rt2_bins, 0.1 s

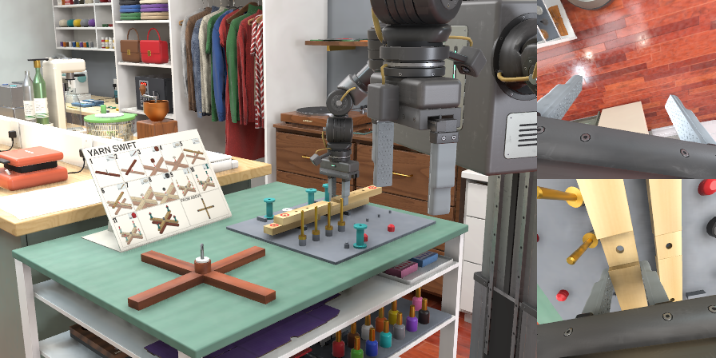R 13 -668 85, 0 -1 -100, 46 -89 1, 35. L 401 409 421, 0 0 -100, 0 100 0, 110. Base. Camera 744 1009 600, -29 -93 -24, -95 30 -1

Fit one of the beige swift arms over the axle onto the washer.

0 141 136 136 128 128 128 195 128 128 128 128 128 128 0 128 128 128
